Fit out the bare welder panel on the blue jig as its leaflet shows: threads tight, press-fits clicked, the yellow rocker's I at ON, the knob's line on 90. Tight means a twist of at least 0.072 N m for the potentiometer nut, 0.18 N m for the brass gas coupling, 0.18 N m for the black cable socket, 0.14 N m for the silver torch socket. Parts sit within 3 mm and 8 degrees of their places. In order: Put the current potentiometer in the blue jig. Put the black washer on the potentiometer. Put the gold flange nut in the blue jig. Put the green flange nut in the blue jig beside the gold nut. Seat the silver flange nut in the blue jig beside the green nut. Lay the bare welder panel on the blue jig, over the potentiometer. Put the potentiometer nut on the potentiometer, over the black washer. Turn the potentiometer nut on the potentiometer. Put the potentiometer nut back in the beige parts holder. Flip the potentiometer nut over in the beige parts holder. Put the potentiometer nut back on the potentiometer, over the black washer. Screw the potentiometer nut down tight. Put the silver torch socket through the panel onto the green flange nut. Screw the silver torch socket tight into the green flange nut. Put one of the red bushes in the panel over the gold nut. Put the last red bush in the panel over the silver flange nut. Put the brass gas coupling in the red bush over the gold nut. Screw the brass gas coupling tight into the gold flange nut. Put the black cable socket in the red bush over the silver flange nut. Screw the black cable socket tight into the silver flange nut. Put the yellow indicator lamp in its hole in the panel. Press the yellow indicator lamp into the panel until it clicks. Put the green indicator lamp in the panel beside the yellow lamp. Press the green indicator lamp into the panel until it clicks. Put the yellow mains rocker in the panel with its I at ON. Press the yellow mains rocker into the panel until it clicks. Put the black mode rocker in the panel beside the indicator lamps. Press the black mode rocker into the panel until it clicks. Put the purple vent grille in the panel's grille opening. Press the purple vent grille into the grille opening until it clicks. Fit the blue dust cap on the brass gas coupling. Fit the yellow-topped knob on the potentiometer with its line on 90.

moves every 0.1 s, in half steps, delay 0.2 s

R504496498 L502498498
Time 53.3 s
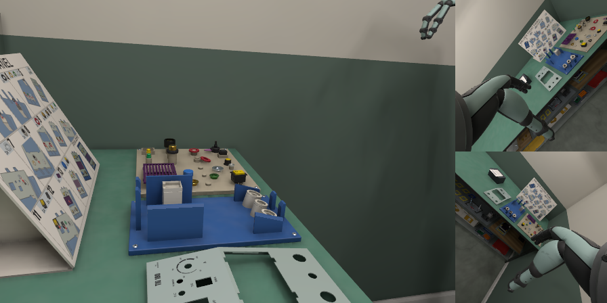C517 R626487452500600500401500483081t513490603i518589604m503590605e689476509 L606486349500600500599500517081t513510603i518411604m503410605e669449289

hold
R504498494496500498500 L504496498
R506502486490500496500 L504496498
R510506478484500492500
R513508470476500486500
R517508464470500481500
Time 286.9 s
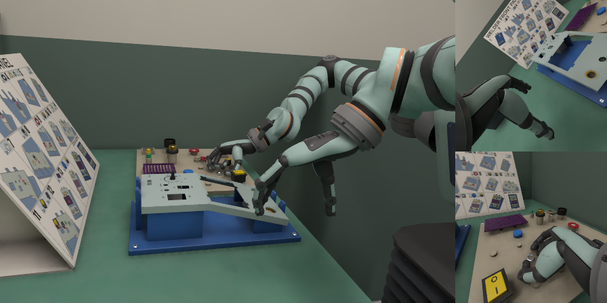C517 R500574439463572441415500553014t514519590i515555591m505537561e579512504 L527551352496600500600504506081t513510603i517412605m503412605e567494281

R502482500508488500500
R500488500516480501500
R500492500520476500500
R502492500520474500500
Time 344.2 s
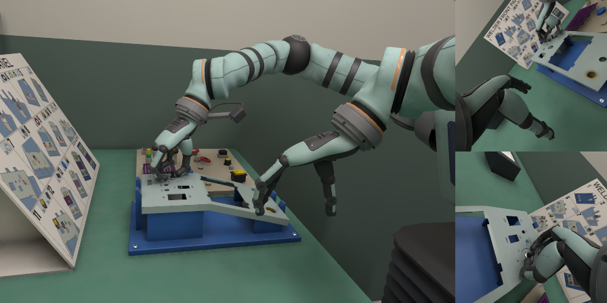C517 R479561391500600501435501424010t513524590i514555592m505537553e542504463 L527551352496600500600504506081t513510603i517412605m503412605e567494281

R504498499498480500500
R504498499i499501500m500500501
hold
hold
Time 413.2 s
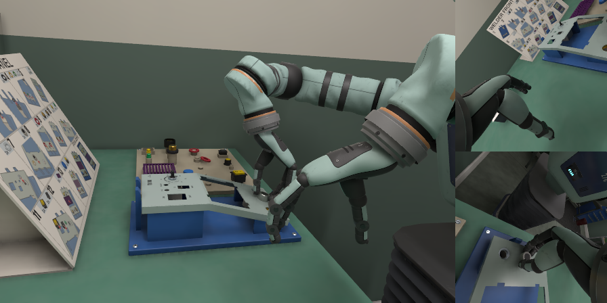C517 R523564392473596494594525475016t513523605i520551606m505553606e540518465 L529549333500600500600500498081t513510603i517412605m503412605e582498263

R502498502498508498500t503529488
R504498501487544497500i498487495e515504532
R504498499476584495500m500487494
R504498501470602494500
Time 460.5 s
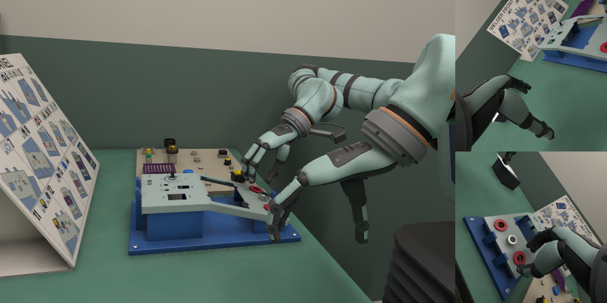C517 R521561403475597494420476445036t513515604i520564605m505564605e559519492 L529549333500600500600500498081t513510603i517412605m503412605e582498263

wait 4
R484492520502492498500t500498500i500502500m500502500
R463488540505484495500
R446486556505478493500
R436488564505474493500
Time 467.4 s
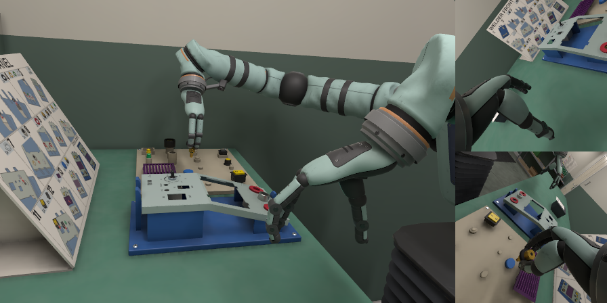C517 R485554436493600503512504401023t513522604i520557605m506558605e549525482 L529549333500600500600500498081t513510603i517412605m503412605e582498263

R549490441503462504500e488496482
R549492441503462504500
R549490441503462505500
R550492443503464505500
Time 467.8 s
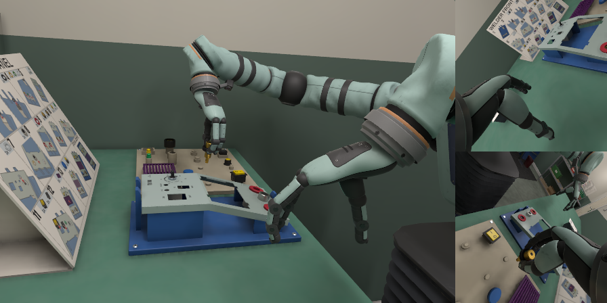C517 R495553424488599503540508409023t513522604i520557605m506558605e548524480 L529549333500600500600500498081t513510603i517412605m503412605e582498263

R550492443503464504500
R548492443503462504500
R548494443503462505500
R550498443503464505500
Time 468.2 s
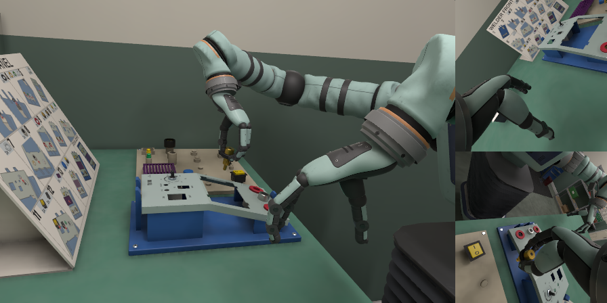C517 R506552409482598502566513426023t513522604i520557605m506558605e545524475 L529549333500600500600500498081t513510603i517412605m503412605e582498263

R548500443503464504500
R548502445503462504500
R548502445503464505500
R546506446503464505500
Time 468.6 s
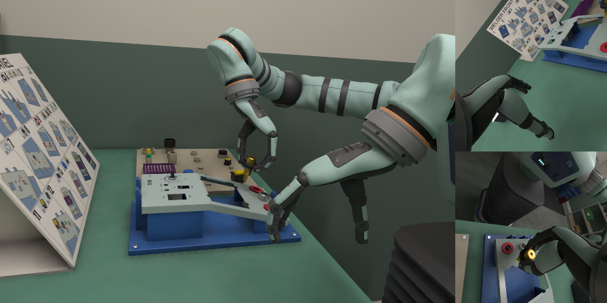C517 R516552397478598499584518448023t513522604i520557605m506558605e541524468 L529549333500600500600500498081t513510603i517412605m503412605e582498263

R543510450503466505500
R532512465501474504500
R520510478500482502500
R512506489500490500500
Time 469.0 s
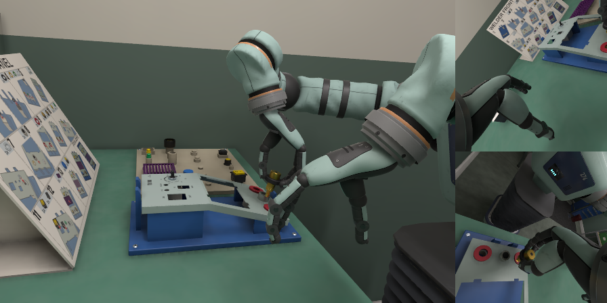C517 R525554385475597495593523472023t513522604i520557605m506558605e537524457 L529549333500600500600500498081t513510603i517412605m503412605e582498263

R507502494500496500500
hold
hold
R502496502
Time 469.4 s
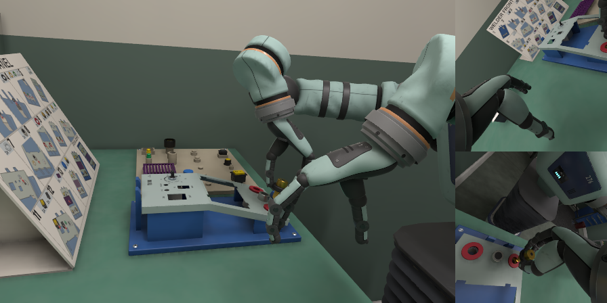C517 R527556382475597494595523479023t513522604i520557605m506558605e536526454 L529549333500600500600500498081t513510603i517412605m503412605e582498263

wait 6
R501498504
hold
hold
hold
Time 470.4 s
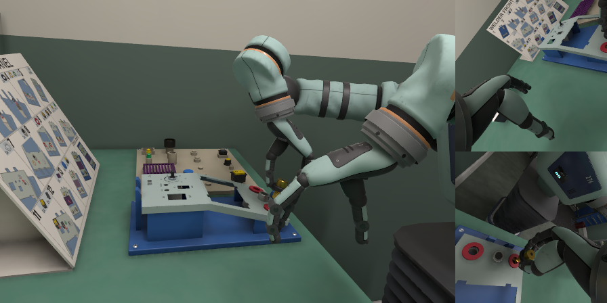C517 R527556383475597494595523478023t513522604i520557605m506558605e536526454 L529549333500600500600500498081t513510603i517412605m503412605e582498263

R500498502
R498500502500500498500
R498504502
R498508502
R498508500
R500508500t503517495
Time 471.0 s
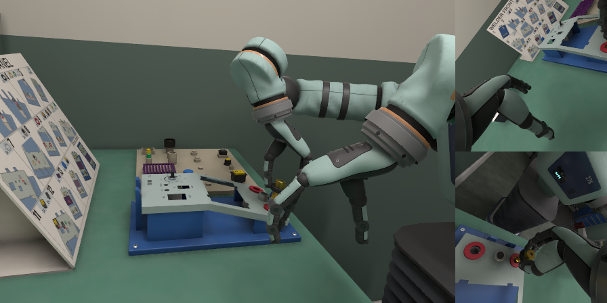C517 R527557383476597494595522478023t513522604i520557605m506558605e536526454 L529549333500600500600500498081t513510603i517412605m503412605e582498263

R500508500
R500506500
R500506500
R500508500
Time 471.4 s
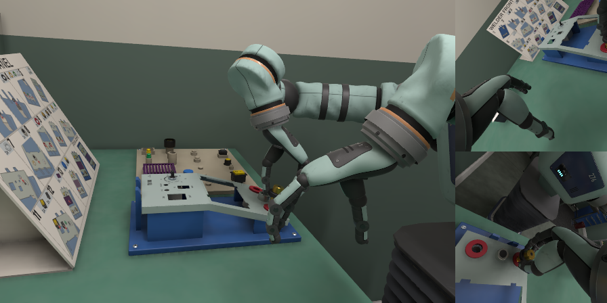C517 R526560383476597494595522478023t514522604i520557605m506558605e536528454 L529549333500600500600500498081t513510603i517412605m503412605e582498263

R500508500
R500508500
R498508500
R498506500
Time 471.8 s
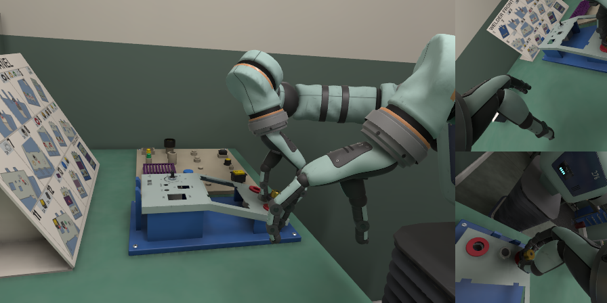C517 R526562383476597494595522478023t514522604i520557605m506557605e536530454 L529549333500600500600500498081t513510603i517412605m503412605e582498263

R500502502
hold
Rt501518495
hold
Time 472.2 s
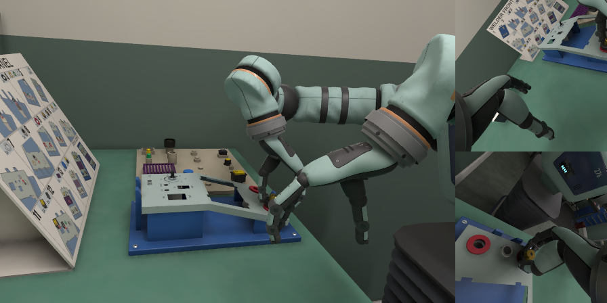C517 R525564382476597494595522479023t514522604i520557605m506557605e536531454 L529549333500600500600500498081t513510603i517412605m503412605e582498263

hold
Rt501516495m499492497
R502498502500504500500
R502498502491536498500
R503500504481578496500m500493498
R503498504474600493500t501515496i499493498
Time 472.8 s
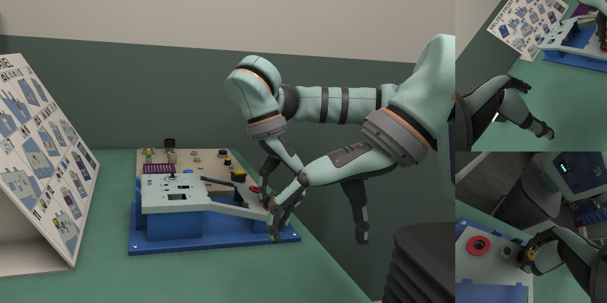C517 R525564383476597494595522477023t513522604i520557605m505557605e536531454 L529549333500600500600500498081t513510603i517412605m503412605e582498263

R503498504472606493500t502515496
R500500502472608493500t503515496
R500500502472608493500e537522560
R502498502473606495500
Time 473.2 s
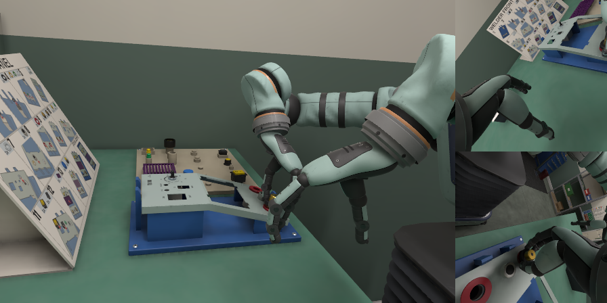C517 R525564383476597495550508414023t511522604i520557605m505558605e542537468 L529549333500600500600500498081t513510603i517412605m503412605e582498263

R502500502473606495500e520512529
R502500502472606493500
R502498502472606493500
R502498500473606495500
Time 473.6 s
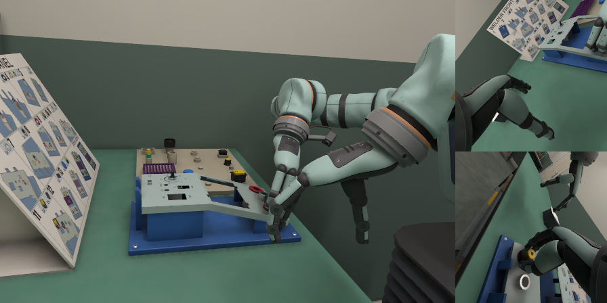C517 R525564383476597495471488405023t512523604i520558605m505559605e548540478 L529549333500600501600500498081t513510603i517412605m503412605e582498263

R502500500473606495500
R502500500474606493500
R502498500476600495500
R502496500484572499500e468442431
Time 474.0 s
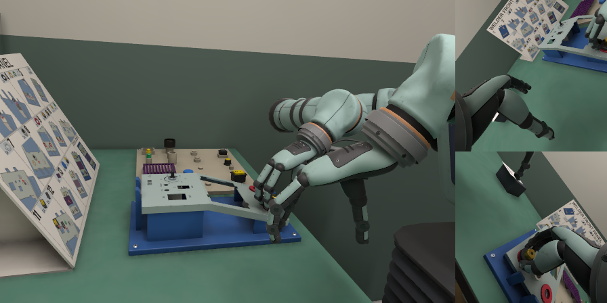C517 R525564383477597494412477459023t513523604i521558605m505558605e543541470 L529549333500600500600500498081t513510603i517412605m503412605e582498263

R502496500494532501500
hold
hold
Rt502513496
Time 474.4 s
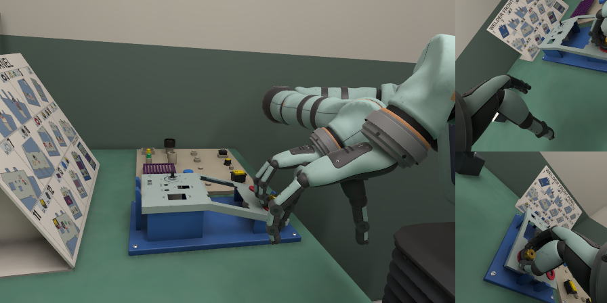C517 R525564382476597494403476501023t513523604i520558605m505558605e537532456 L529550333500600500600500498081t513510603i517412605m503412605e582498263

R502492502500498500500t501506499i499496500m500496499
R505488503502494500500t499500500i500501500m500501500
R505488503506476501500t500499500
R504492501511456502500t500499500i500502500m500502500
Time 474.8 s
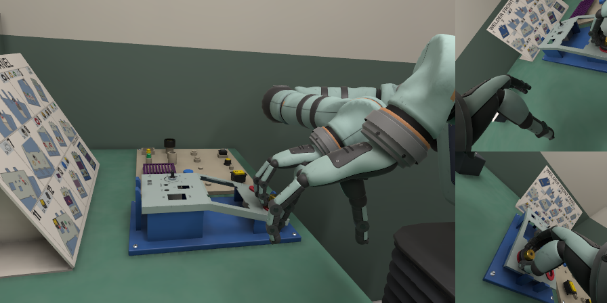C517 R525564382477597494403476500024t513522604i520558605m505558605e537532456 L529550333500600500600500498081t513510603i517412605m503412605e582498263

R505496503515432505500t500499500i500502500m500502500
R503498504522412506500t500498500i500503500m500503500
R502498502524402507500
R502496502522400508500m500501500
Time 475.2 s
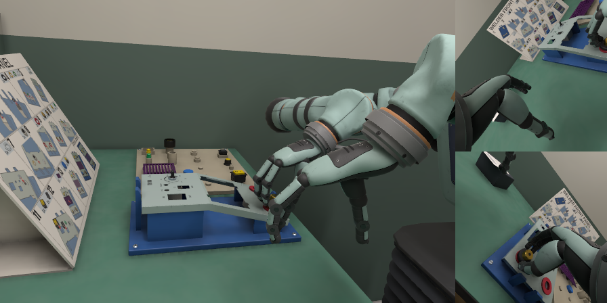C517 R526563383477597495412477459028t513520604i521561605m505561605e540540464 L529549333500600500600500498081t513510603i517412605m503412605e582498263

R500496502522400506500t500498500
R500496500522400506500i500499500
R500496500522402506500e498494498
R500498500523402503500
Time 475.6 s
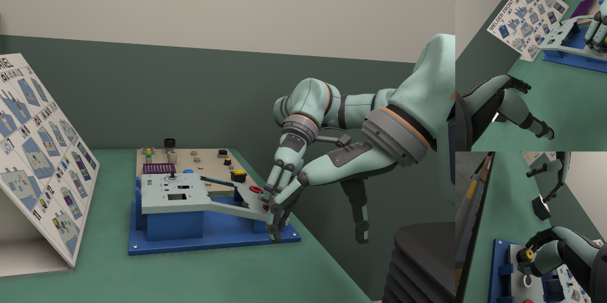C517 R526563383476597495466487407031t512518604i520562605m505562605e548541477 L529549333500600500600500498081t513510603i517412605m503412605e582498263

R502496500523402503500
R502496500524400505500
R504496499526400505500e464488432
R504496499526402505500
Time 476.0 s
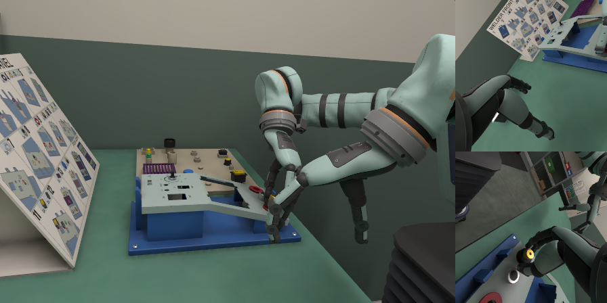C517 R525563383476597494539504408032t512517604i521561605m505562605e545538474 L529549333500600500600500498081t513510603i517412605m503412605e582498263

R502496500526402505500
R502498498526408505500i500501500
R502502498517442503500t500499500
R502506500507480503500
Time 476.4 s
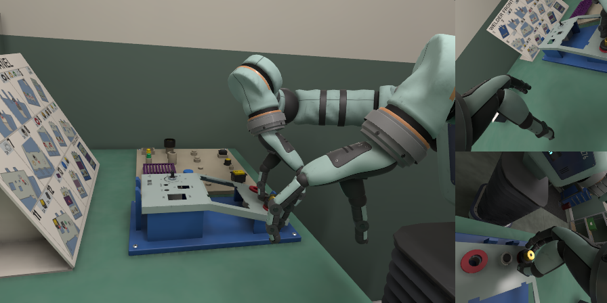C517 R525563383476597493590519461032t512517604i520561605m505562605e538534460 L529549333500600500600500498081t513510603i517412605m503412605e582498263

R500504502502496502500
hold
R502498502
hold
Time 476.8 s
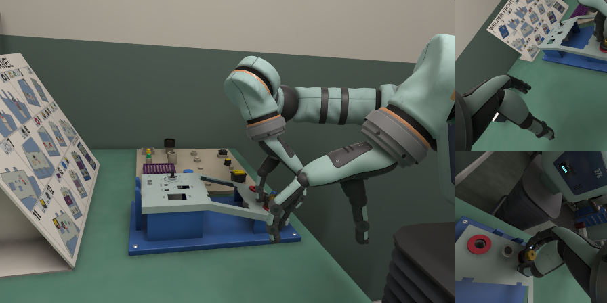C517 R525564383476597494595522479033t512517604i521562605m505562605e536531454 L529549333500600500600500498081t513510603i517412605m503412605e582498263

Rt500503500i499498500m501497500
Rt500508500i499492500m501491500
Rt500504500i500495500m500496500
Rt501505499i500499500m500498499
Rt501510497i500498499m499496497
Rt502515496i499495499m500493497
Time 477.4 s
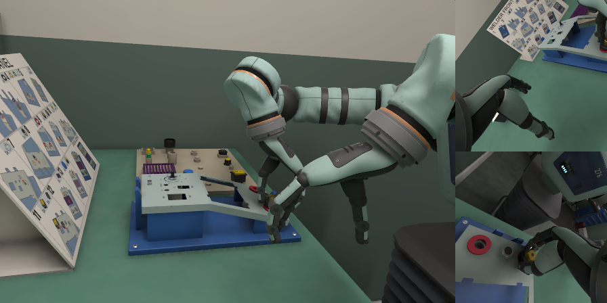C517 R525564383476597494595522479025t512520605i520558605m506558606e536531454 L529549333500600500600500498081t513510603i517412605m503412605e582498263

R502496502498508500500t501514496i499494498
R502496502489546498500t501514496i499493498m500491497
R504498501478584494500t500511498i499494499m500492498
R503496504474602493500t500513497i499494499m499491498
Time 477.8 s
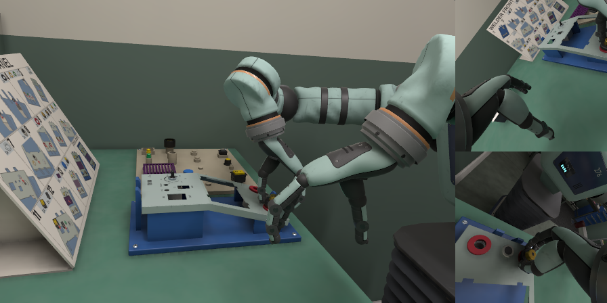C517 R525564383476597494595522476023t513522604i520558605m505559605e536532454 L529550333500600500600500498081t513510603i517412605m503412605e582498263

R503496504472606493500t501514496
R502498502473606495500m499491497e538532568
R500498500473606495500i499493498
R500496500472606493500
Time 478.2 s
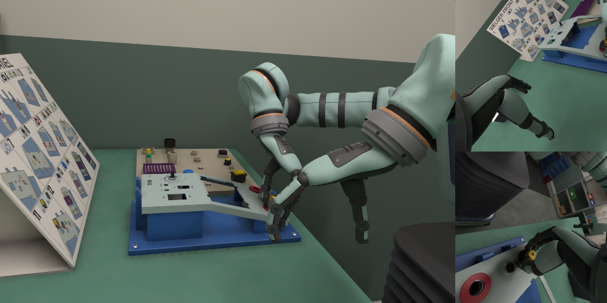C517 R525564383476597495563511423023t512523604i520558605m505559605e542538469 L529549333500600500600500498081t513510603i517412605m503412605e582498263

R502498502472606493500e519512525
R502498502473608495500
R502498502473608495500
R502498502472606493500
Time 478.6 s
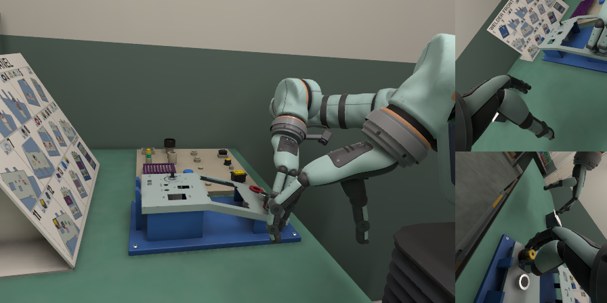C517 R525564383477597495478490403023t513523604i520558605m505559605e548541478 L529549333500600501600500498081t513510603i517412605m503412605e582498263

R502498502474606493500
R502498502476604495500
R502496500477598497500t499513497
R502494500485564499500e471444439
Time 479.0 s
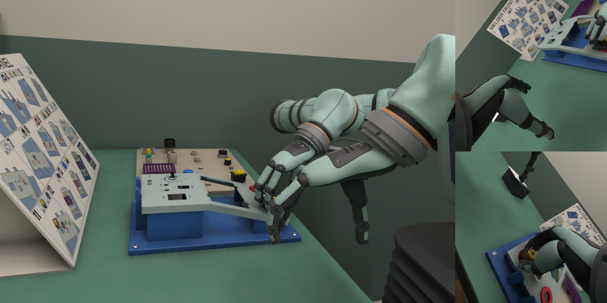C517 R525564382478597494415478453023t514523604i520558605m505559605e543542468 L529549333500600500600500498081t513510603i517412605m503412605e582498263

R500494502496526501500
hold
R503496504
hold
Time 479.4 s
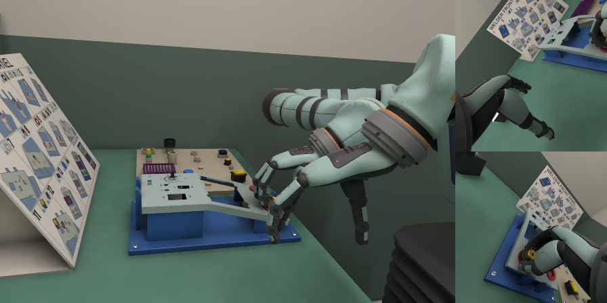C517 R525564382477597494403477501023t512522604i520557605m505558605e537533456 L529549333500600501600500498081t513510603i517412605m503412605e582498263

Rt500512497i499495499m501493498
R503492504500498502500t500505499i500498500m500497499
R505486503502494502500t500499500i500501500m499500500
R505486503506480501500t500499500i500501500m499501500
R505492503509462502500t500499500i500502500m500502500
